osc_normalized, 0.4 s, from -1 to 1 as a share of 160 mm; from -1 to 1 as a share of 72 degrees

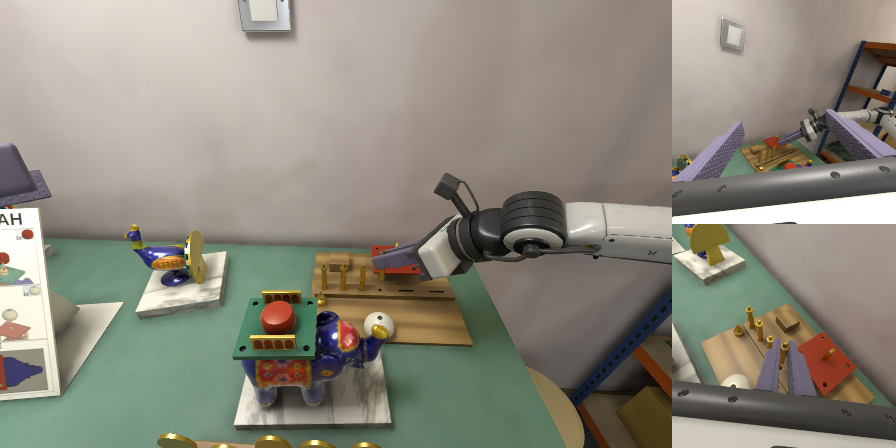R 532 -211 103, 63 40 -66, 54 -84 0, 11. L 379 143 380, 51 -86 -7, -78 -49 38, 128. Base. Camera 156 -22 464, 80 -21 -56, -25 -97 0

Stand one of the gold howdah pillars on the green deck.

[-0.089, 0.195, 0.501, 0.000, 0.000, 0.031, 1.00, 0.000, 0.000, 0.000, 0.000, 0.000, 0.000, -1.00, 0.000, 0.000, 0.000]
